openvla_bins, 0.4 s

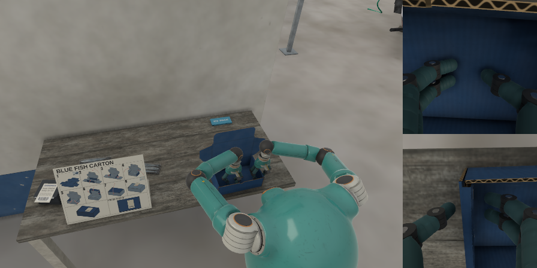R 332 234 1478, 0 72 69, -96 19 -19, 36, tips 0 -27 145, 12 26 147, -12 26 146. L 175 269 1489, -1 71 70, -96 18 -20, 30, tips 0 23 144, 12 -23 145, -12 -26 146. Base. Camera 1236, 2 -73 -69

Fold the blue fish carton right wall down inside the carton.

133 93 108 128 128 128 72 128 128 128 128 128 128 128 128 128 128 128 128 128 128 128 77 128 128 128 128 128 128 128 128 128 128 128 128
